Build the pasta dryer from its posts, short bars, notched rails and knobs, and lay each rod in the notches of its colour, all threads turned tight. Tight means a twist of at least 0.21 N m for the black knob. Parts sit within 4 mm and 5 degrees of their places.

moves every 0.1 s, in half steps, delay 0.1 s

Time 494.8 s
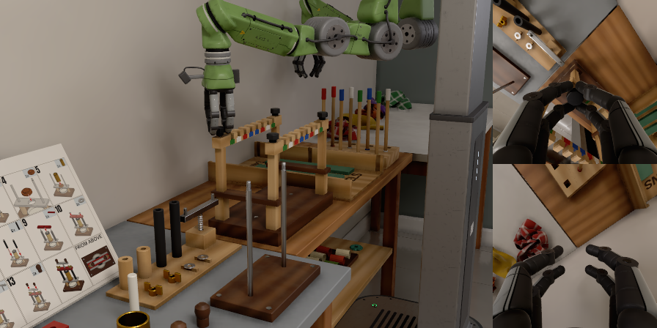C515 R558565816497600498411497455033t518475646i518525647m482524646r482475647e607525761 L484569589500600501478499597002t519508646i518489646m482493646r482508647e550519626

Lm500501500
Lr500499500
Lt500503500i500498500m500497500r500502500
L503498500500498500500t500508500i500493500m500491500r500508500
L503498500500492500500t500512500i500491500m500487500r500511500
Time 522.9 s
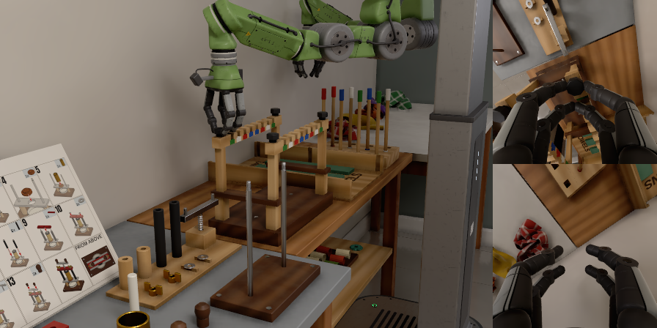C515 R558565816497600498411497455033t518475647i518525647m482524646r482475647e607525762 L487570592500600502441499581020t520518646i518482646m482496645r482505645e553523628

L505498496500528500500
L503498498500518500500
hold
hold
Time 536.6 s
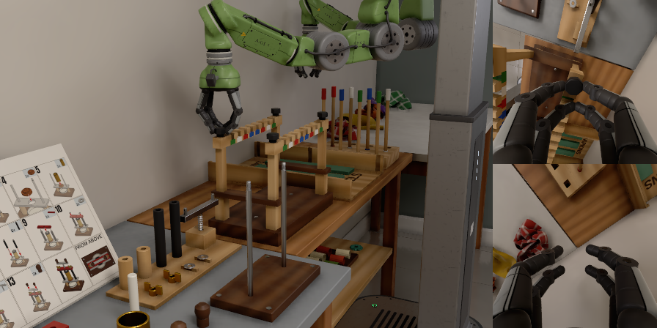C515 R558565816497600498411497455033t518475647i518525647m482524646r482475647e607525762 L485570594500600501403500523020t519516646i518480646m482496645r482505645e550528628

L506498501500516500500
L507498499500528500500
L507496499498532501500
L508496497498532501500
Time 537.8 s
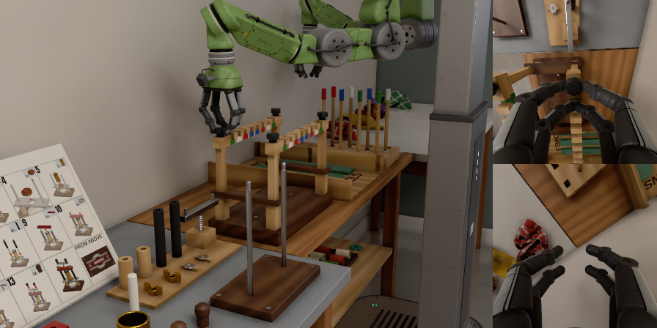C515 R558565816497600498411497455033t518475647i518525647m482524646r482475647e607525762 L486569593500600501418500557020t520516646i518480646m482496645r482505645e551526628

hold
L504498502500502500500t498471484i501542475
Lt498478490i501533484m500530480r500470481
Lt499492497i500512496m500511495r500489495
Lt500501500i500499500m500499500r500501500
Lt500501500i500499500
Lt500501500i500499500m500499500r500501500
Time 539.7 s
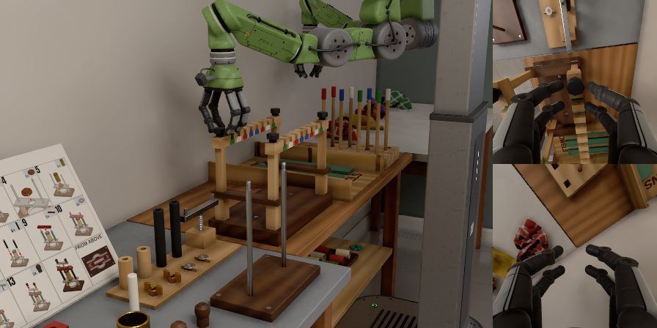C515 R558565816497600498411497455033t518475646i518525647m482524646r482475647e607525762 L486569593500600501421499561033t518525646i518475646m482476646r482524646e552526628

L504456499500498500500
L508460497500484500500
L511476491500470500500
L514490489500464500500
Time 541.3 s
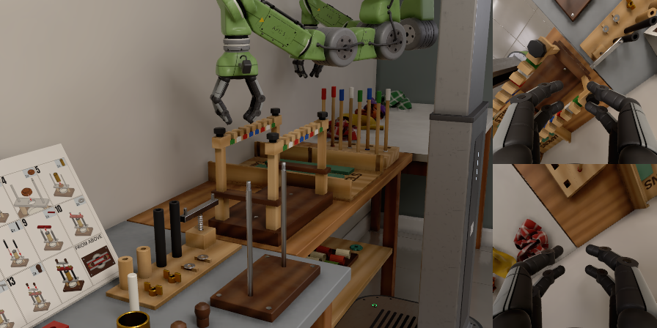C515 R558565816497600498411497455033t518475646i518525647m482524646r482475647e607525762 L495562584500600501404500471035t518525646i518475646m482475646r482525646e554526625

L516498488500462500500r500501500
L516500488500460500500
L514496489499460498500
L514496489499460498500
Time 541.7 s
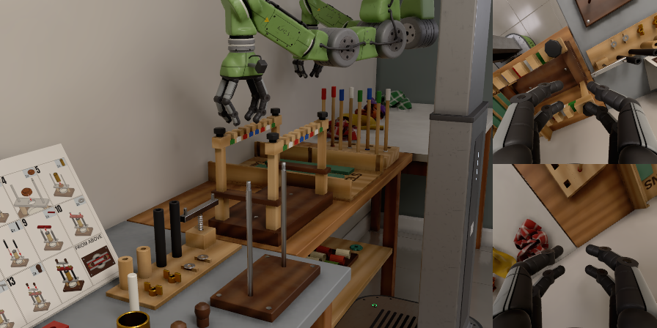C515 R558565816497600498411497455033t518475646i518525647m482524646r482475647e607525761 L497562582500600501417500444035t518525646i518475646m482475646r482526646e555526624

L514498489500460500500
L516500488500462500500
L516498488502462499500t500501500i500499500m500499500
L516498488500460500500
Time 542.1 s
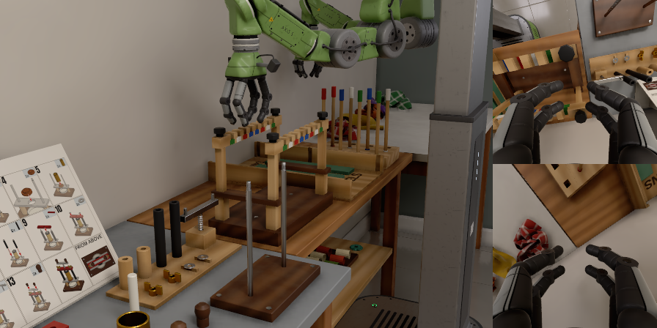C515 R558565816497600498411497455033t518475646i518525647m482524646r482475647e607525761 L500561579500600501436501423035t518525646i518475646m482475646r482526646e556527624

L514498489500460500500
L514498489500460500500
L514498489500460500500
L516500488500462500500
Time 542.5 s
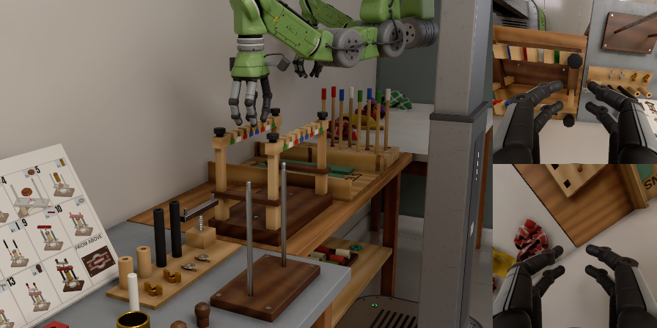C515 R558565816497600498411497455033t518475647i518525647m482524646r482475647e607525761 L503561577500600501462501408037t518526647i518474646m482474646r482526646e557526623

L516498488500462500500r500501500
L514498489500460500500
L514498489502460499500
L516498488502460499500
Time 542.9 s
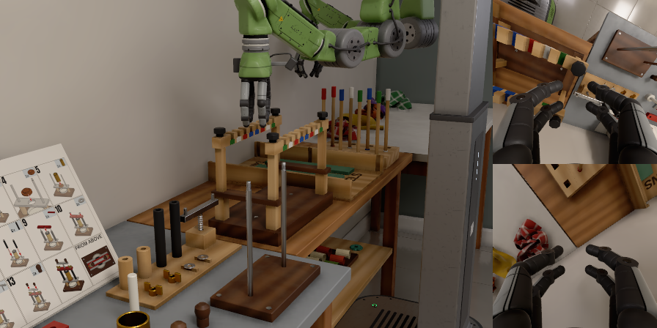C515 R558565816497600498411497455033t518475647i518525647m482524646r482475647e607525761 L505561574499600501490501401037t518526647i518474646m482474646r482526646e558526622

L516498488500462500500
L514498489499462498500
L514498489499460498500t500501500i500499500m500499500
L514502489500460500500
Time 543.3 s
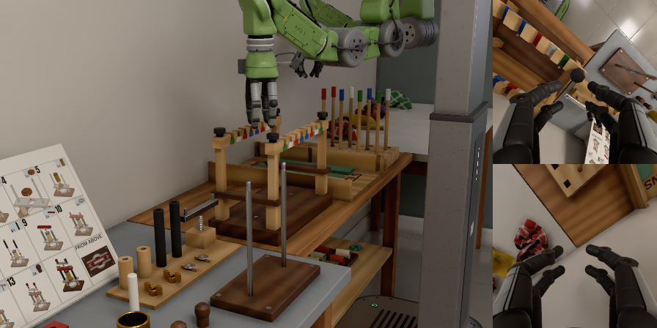C515 R558565816497600498411497455033t518475647i518525647m482524646r482475647e607525761 L508561572500600501518501402037t518526647i518474646m482474646r482527646e559526622

L515510490500464500500
L511522494500478500500
L505532496e504520502
L502534499t500496499i500505499m500505499r500495499e502516503
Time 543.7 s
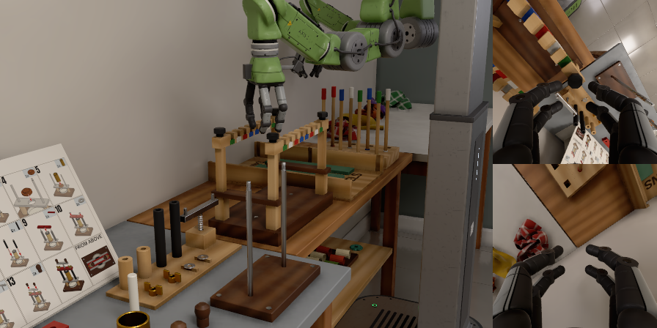C515 R558565816497600498411497455033t518475646i518525647m482524646r482475647e607525761 L510565570500600501539501408038t518527647i518473646m482473646r482527646e560528621

L503528500500500500500t500499500i500501500m500501500r500499500e504512505
L503514500t500497499i500505499m500505499r500496499e502508503
L503504500t500501501i500499501m500499501r500502501e502498503
Le501496502
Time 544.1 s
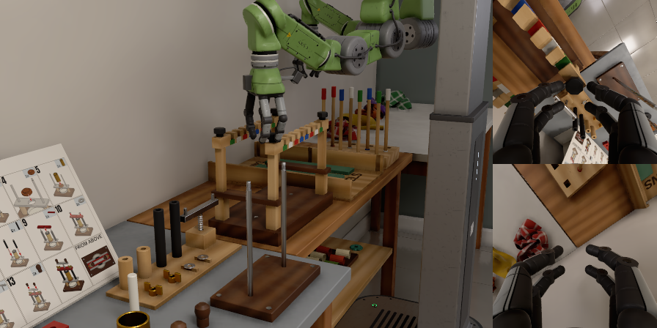C515 R558565816497600498411497455033t518475647i518525647m482524646r482475647e607525762 L510569570500600501539501408033t518525646i518476646m482476646r482524646e561531622

hold
hold
Li500499500
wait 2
Lt500498500i500501500m500501500r500499500
L501498502
Lt500494500i500506500m500506500r500495500
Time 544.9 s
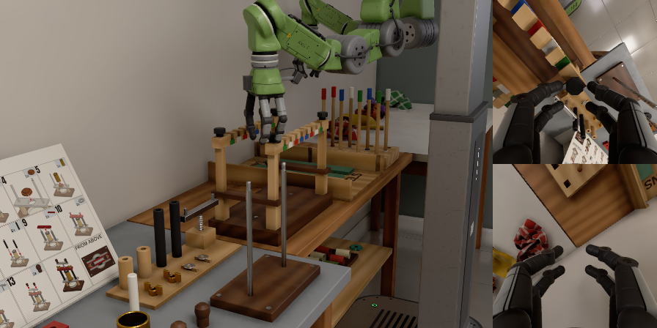C515 R558565816497600498411497455033t518475646i518525647m482524646r482475647e607525761 L510570570500600501539501408035t518525647i518474647m482475647r482526647e561530622

Lt500494500r500495500
Lt500494500i500506500m500506500r500495500
Lt500499500i500506500m500506500r500495500
Li500501500m500506500r500495500
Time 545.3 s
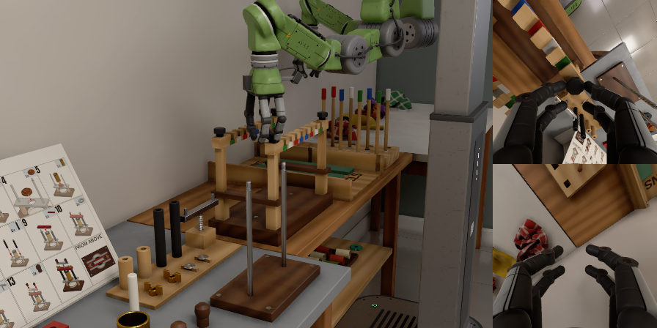C515 R558565816497600498411497455033t518475647i518525647m482524646r482475647e607525761 L510569570500600501539501408025t518520647i518479647m482481647r482520647e561530622

Lm500506500r500495500
Lt500499499i500500499m500506500r500495500
Lm500506500r500495500
Lm500506500r500495500
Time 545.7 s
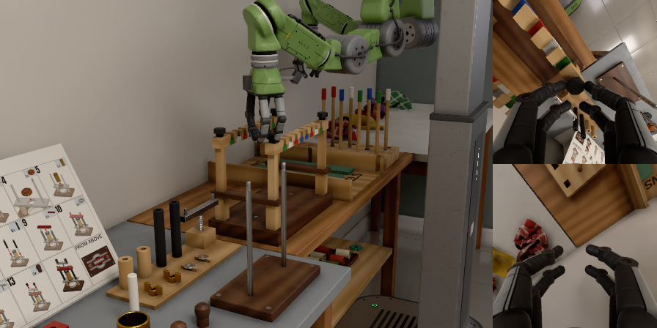C515 R558565816497600498411497455033t518475647i518525647m482524646r482475647e607525761 L510569570500600501539501408026t518521647i518479647m482488647r482514647e561530622

Lm500506500r500495500
Lm500505500r500495500
Lr500495500
Lr500495500
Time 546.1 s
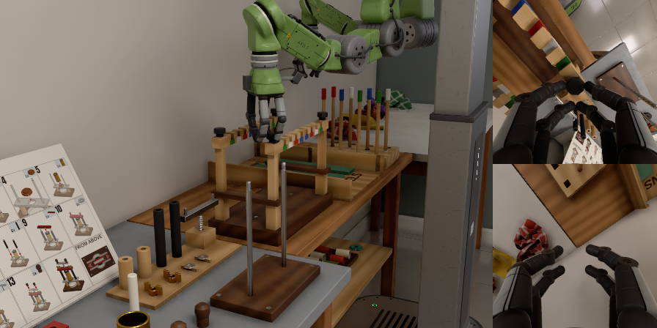C515 R558565816497600498411497455033t518475646i518525647m482524646r482475647e607525761 L510570570500600501539501408026t518521647i518479647m482494647r482509647e561530622

Lt500488496i500516494m500517491r500485492
Lt500477490i500532485m500532479r500470481
Lt500469483i500542474m500541467r500461469
L503498500500502500500t500470484i500541475m500540468r500462471
L503496500500506500500i500541475r500462471
L502496503500514500500
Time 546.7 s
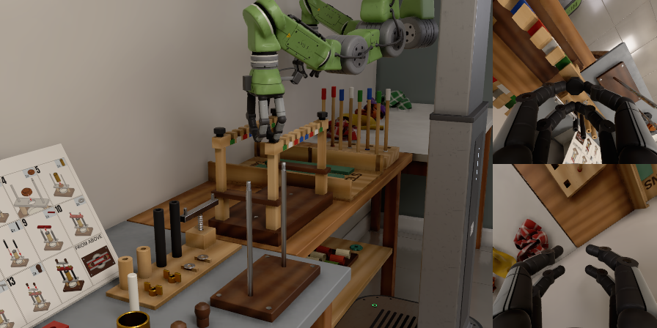C515 R558565816497600498411497455033t518475646i518525647m482524646r482475647e607525761 L510570570500600501538501408020t518518646i518481646m482496646r482506645e561530622

L501498504500526500500
L501498504500532500500
L502498506500532500500
L502496506498526501500
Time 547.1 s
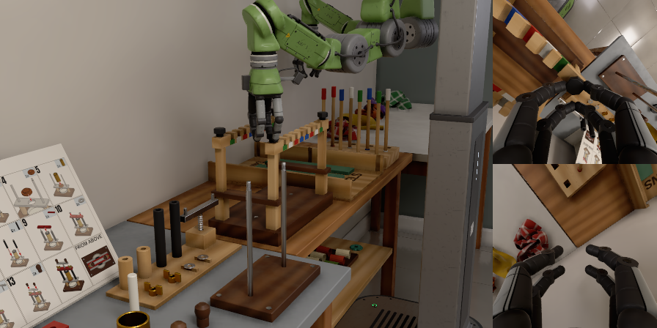C515 R558565816497600498411497455033t518475646i518525647m482524646r482475647e607525761 L510570571500600501523501403020t520518646i518482646m482496646r482506645e561529623

L502498503
hold
hold
Le500484500
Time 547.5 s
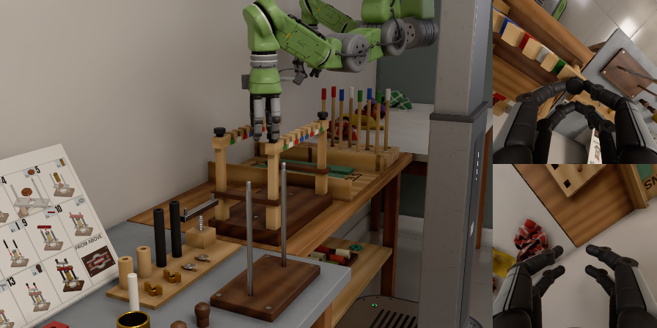C515 R558565816497600498411497455033t518475647i518525647m482524646r482475647e607525761 L509570571500600500513500401020t520518646i518482646m482496646r482506645e562529623

hold
Lt499484494i500523491m500523487r500479488
Lt500501500i500501500m500501500r500499500
Li500499500m500499500r500501500
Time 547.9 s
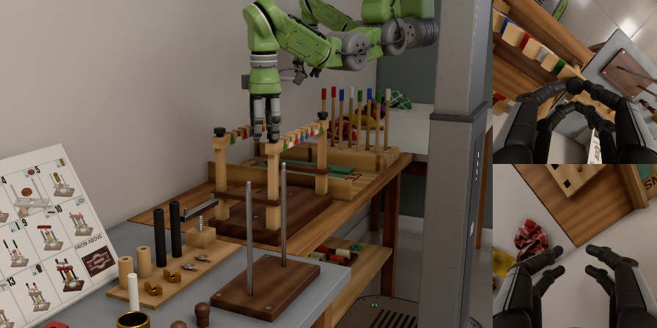C515 R558565816497600498411497455033t518475646i518525647m482524646r482475647e607525761 L509570571500600501513501401021t520518646i518481646m482496646r482506646e562528623

Lt500501500i500499500m500499500r500501500
Lt500501499i500499499m500499499r500501499
Lt500502499i500498499m500498499r500502499
Lt499508500i500492500m500489500r500511500
Lm500483501r500515501
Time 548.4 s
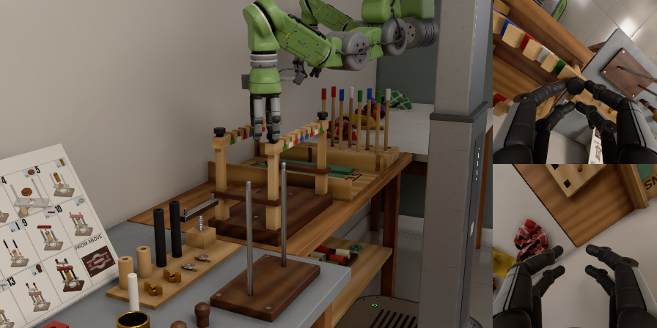C515 R558565816497600498411497455033t518475646i518525647m482524646r482475647e607525762 L510569571500600500512500401027t520521646i518479646m482493646r482509646e562528623

Lt498504501i500496501
Lt499499501i500500501m500491500
Lt499497500i500503500r500503500
Lt500497500i500503500
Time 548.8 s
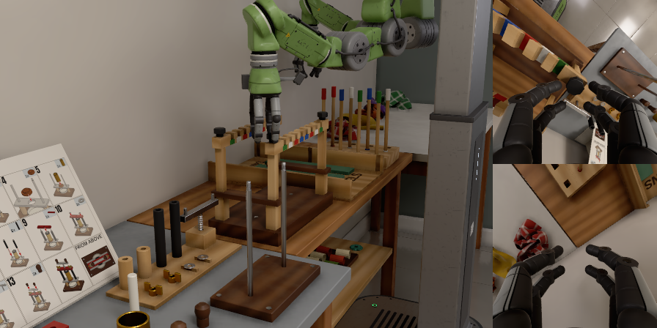C515 R558565816497600498411497455033t518475647i518525647m482524646r482475647e607525761 L510569571500600500512500401039t519527647i518473647m482478647r482523647e562528623

Lm500499500r500501500
hold
hold
L503480500
L501464502
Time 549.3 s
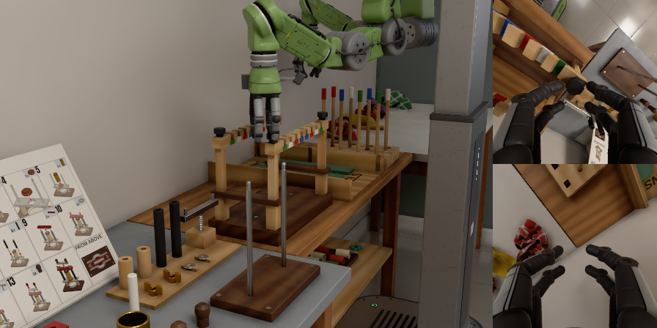C515 R558565816497600498411497455033t518475646i518525647m482524646r482475647e607525761 L510569572500600501512501401033t519524647i518475647m482476647r482524647e562528623

L491462507
L475472517m500499500r500501500
L454476532500498500500
L438476544t500501500i500499500
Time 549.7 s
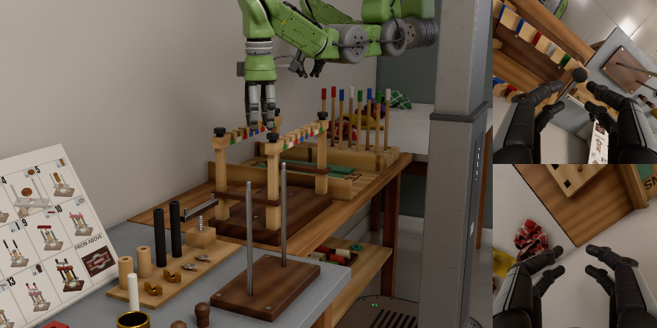C515 R558565816497600498411497455033t518475646i518525647m482524646r482475647e607525761 L506562574500600500512500401033t519524647i518475647m482476647r482525647e560524623

L429478559497496500500
L426482571m500499500
L429486582498496501500
L437490585498496501500t500501500r500501500
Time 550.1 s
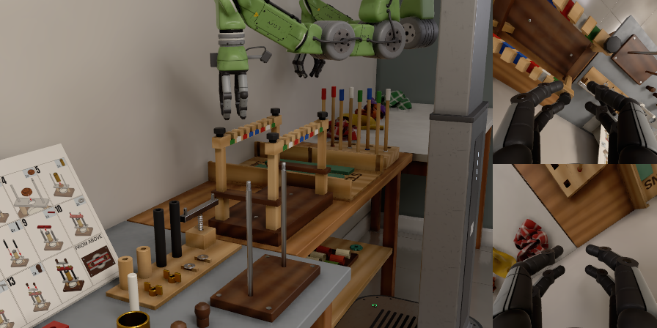C515 R558565816497600498411497455033t518475646i518525647m482524646r482475647e607525761 L490558587501600499515498401035t519525647i518475647m482475647r482525647e553522625

L448492592
L459494599500498500500i500499500m500499500
L468498604501498502500
L474504605501498502500r500501500
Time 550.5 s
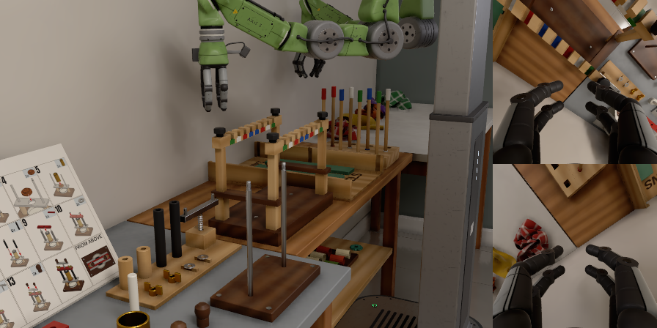C515 R558565816497600498411497455033t518475647i518525647m482524646r482475647e607525761 L479557607501600497517497401036t519526647i518474647m482474647r482526647e547522632

L479510606503498500500
L481512605
L481510599504500502500
L482510591t500501500i500499500m500499500
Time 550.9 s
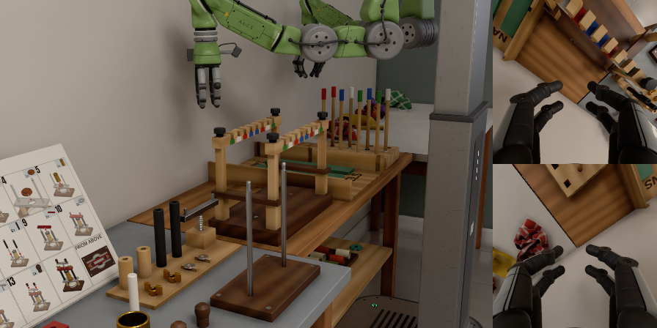C515 R558565816497600498411497455033t518475647i518525647m482524646r482475647e608525761 L474559630501600498518498402037t519526647i518474647m482474647r482527647e545524640

L486508572504500502500
L491506553
L497502528
hold
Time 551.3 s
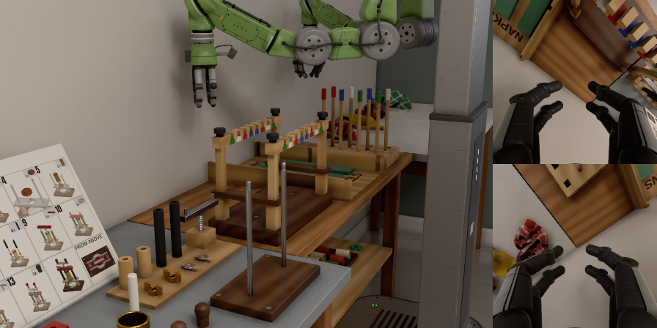C515 R558565816497600498411497455033t518475647i518525647m482524646r482475647e608525761 L471561644500600500518500402038t519527647i518473647m482473647r482527647e543526645

hold
hold
hold
hold
B494500500
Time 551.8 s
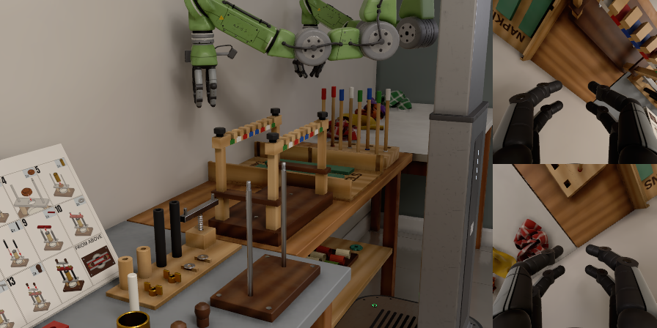C515 R558565816497600498411496455033t518475647i518525647m482524646r482475647e608525761 L471561644500600500518500402038t519527647i518473647m482473647r482527647e543527645

B484499500
B472497500
B462496500
B452495499
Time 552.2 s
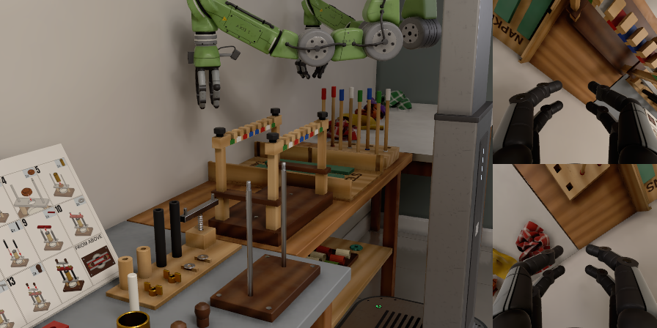C515 R562565814498600498411497455033t518475646i518525647m482524646r482475647e613525759 L475562642500600500518500402038t519527647i518473647m482473647r482527647e549527643

B445495499
B439494500
B435493500
B433493500
